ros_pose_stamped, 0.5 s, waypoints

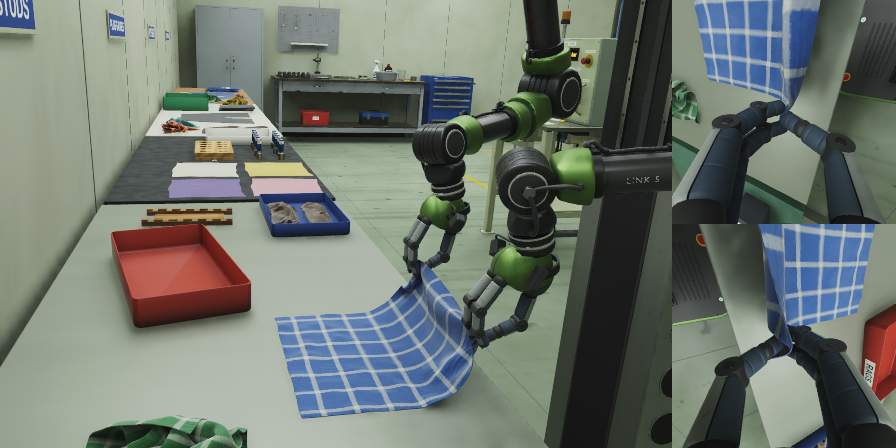R 255 -136 927, 41 4 -91, 91 0 41, 0, tips 0 -6 145, 12 2 147, -12 3 148. L 253 144 927, 40 -7 -91, -91 0 -40, 0, tips 0 4 142, 12 -7 145, -12 -1 143. Base. Camera 631 849 1316, -21 -94 -29, -98 20 4
right_pose: {position: {x: 0.2547, y: -0.1363, z: 0.9268}, orientation: {x: 0.687, y: 0.696, z: 0.160, w: 0.134}}
right_gripper: {position: 0.0000}
right_thumb: {thumb_x: 0.0000, thumb_y: -0.0063, thumb_z: 0.1453}
right_index: {index_x: 0.0115, index_y: 0.0021, index_z: 0.1466}
right_middle: {middle_x: -0.0115, middle_y: 0.0034, middle_z: 0.1480}
left_pose: {position: {x: 0.2530, y: 0.1437, z: 0.9274}, orientation: {x: -0.687, y: 0.696, z: -0.169, w: 0.123}}
left_gripper: {position: 0.0000}
left_thumb: {thumb_x: 0.0000, thumb_y: 0.0040, thumb_z: 0.1418}
left_index: {index_x: 0.0115, index_y: -0.0074, index_z: 0.1453}
left_middle: {middle_x: -0.0115, middle_y: -0.0014, middle_z: 0.1434}
base: {forward: 0.0000, left: 0.0000, turn_left: 0.000}

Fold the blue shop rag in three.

right_pose: {position: {x: 0.2719, y: -0.1362, z: 0.9206}, orientation: {x: 0.691, y: 0.700, z: 0.141, w: 0.118}}
right_thumb: {thumb_x: 0.0000, thumb_y: 0.0164, thumb_z: 0.1322}
right_index: {index_x: 0.0115, index_y: -0.0149, index_z: 0.1373}
right_middle: {middle_x: -0.0115, middle_y: -0.0172, middle_z: 0.1372}
left_pose: {position: {x: 0.2702, y: 0.1442, z: 0.9212}, orientation: {x: -0.694, y: 0.695, z: -0.157, w: 0.108}}
left_thumb: {thumb_x: 0.0000, thumb_y: -0.0091, thumb_z: 0.1348}
left_index: {index_x: 0.0115, index_y: 0.0068, index_z: 0.1389}
left_middle: {middle_x: -0.0115, middle_y: 0.0074, middle_z: 0.1388}
base: {forward: -0.0001, left: -0.0001, turn_left: 0.000}
